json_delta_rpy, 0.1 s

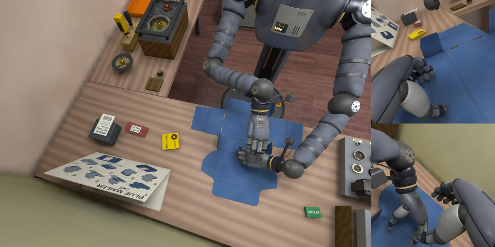R 594 64 182, 19 8 -98, 91 37 21, 75, tips 15 2 124, 21 92 126, 4 91 125, -12 92 122, -28 92 108. L 596 56 26, -28 -28 -92, -25 95 -22, 59, tips 16 -10 124, 21 -84 125, 4 -84 126, -12 -85 122, -28 -86 109. Base. Camera 885 -24 929, -30 -27 -91, -44 89 -11

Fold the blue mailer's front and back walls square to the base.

{"right": {"position": {"x": -3.9, "y": -0.1, "z": -2.6}, "rotation": {"roll": -0.1, "pitch": -0.1, "yaw": 0.0}}, "left": {"grip": 0.67}}
